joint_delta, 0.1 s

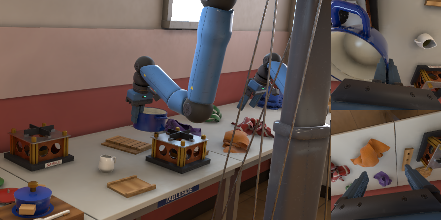R joints 8 -12 132 12 -98 -25, 418 -213 228, 39 16 -91, -38 93 1, 94. L joints 11 1 113 2 -102 1, 471 285 180, 21 1 -98, -20 98 -4, 9. Torso joints 781. Base. Camera -1047 978 613, 86 -46 -23, -46 -89 7

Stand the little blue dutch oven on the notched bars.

R501498501501501499500 L438455568502481544491 B500500500
